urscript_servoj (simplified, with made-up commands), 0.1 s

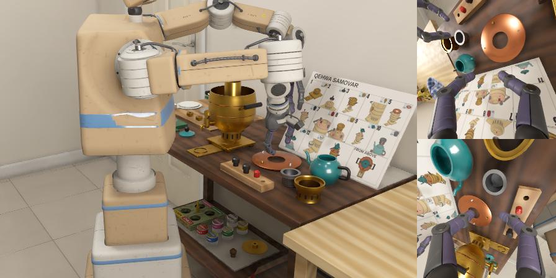R joints 99 15 -101 98 -57 -6 -36, 437 -24 899, 23 37 -90, -83 -41 -37, 44, tips 0 -30 146, 0 30 147. L joints 111 11 -137 50 -36 61 67, 543 154 962, -4 -46 -89, -5 89 -45, 43, tips 0 30 146, 0 -29 147. Torso joints 467. Base. Camera 4 -1271 1392, 16 93 -34, 99 -17 1
right: servoj([1.7209, 0.2550, -1.7609, 1.7050, -0.9937, -0.0971, -0.6251])
right: rq_move(166)
right: set_thumb([0.000, -0.030, 0.146])
right: set_index([0.000, 0.030, 0.147])
left: servoj([1.9375, 0.1888, -2.3866, 0.8742, -0.6202, 1.0564, 1.1747])
left: rq_move(169)
left: set_thumb([0.000, 0.030, 0.146])
left: set_index([0.000, -0.029, 0.147])
set_torso([0.467])
set_base([0.000, 0.000, 0.0000])

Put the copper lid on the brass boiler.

right: servoj([1.6030, 0.2108, -1.7072, 1.5204, -0.9596, -0.0404, -0.4264])
right: set_thumb([0.000, -0.031, 0.146])
left: servoj([1.9271, 0.1883, -2.4349, 0.9237, -0.5870, 0.9956, 0.7878])
left: rq_move(166)
left: set_index([0.000, -0.030, 0.147])
set_base([0.000, 0.000, -0.0005])
